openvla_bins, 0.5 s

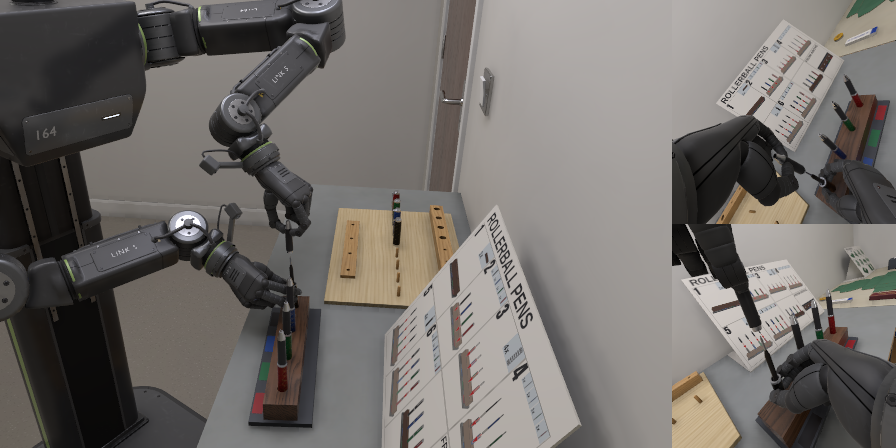R -77 116 948, 79 36 50, 32 45 -83, 8, tips 13 29 105, 21 49 106, 5 50 105, -9 36 47, -18 35 43. L -74 17 893, 5 89 46, -85 -20 48, 2, tips 15 -28 90, 15 -47 92, 6 -38 53, -9 -36 47, -18 -35 43. Base. Camera 616, 2 -89 -46

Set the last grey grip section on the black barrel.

128 128 128 128 128 128 0 128 128 128 128 128 128 128 128 128 128 128 128 128 128 128 128 135 132 128 128 128 0 128 128 128 128 128 128 128 128 128 128 128 128 128 128 128 128 128 128
